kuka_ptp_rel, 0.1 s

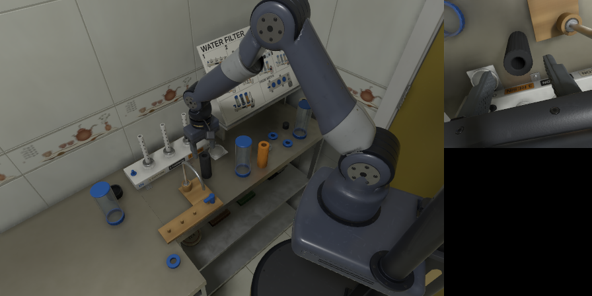R joints 3 48 86 0 46 20, 535 -28 917, 1 0 -100, 39 92 0, 64. Torso joints 571. Base. Camera 141 544 1614, 35 -62 -71, -89 -46 -3

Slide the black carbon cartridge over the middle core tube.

; hold
